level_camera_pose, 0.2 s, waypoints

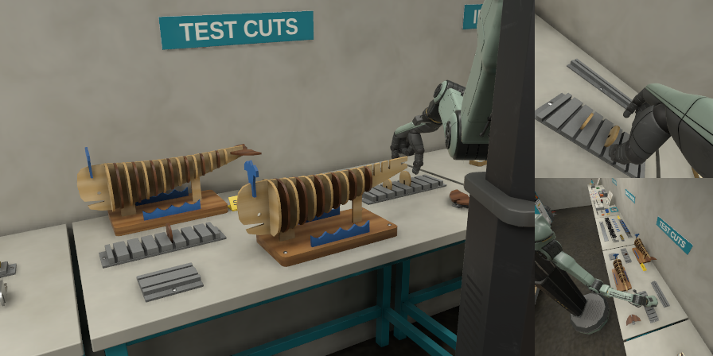R 404 421 1365, -3 100 6, -42 -7 90, 42, tips 19 14 148, 19 98 150, 8 52 89, -13 49 79. Base. Camera 1307, -2 31 95, 100 5 0
R601605591497600506458493590042t500500500i500500500m500500500r500500500 B500500500

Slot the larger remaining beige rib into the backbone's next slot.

R601610591497600506458493590035t500506500i500494500
